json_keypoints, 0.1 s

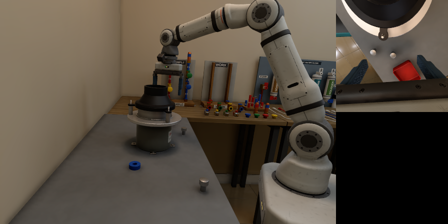R 594 -157 1024, 0 0 -100, 100 5 0, 104. Camera 268 748 1175, 32 -91 -25, -94 -34 6
{"arm": {"points": [593.7, -157.1, 1143.6, 531.8, -160.1, 1023.6, 655.6, -154.3, 1023.7]}}

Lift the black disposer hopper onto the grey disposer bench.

{"arm": {"points": [592.0, -111.5, 1188.4, 533.2, -92.1, 1068.4, 650.8, -131.1, 1068.4]}}
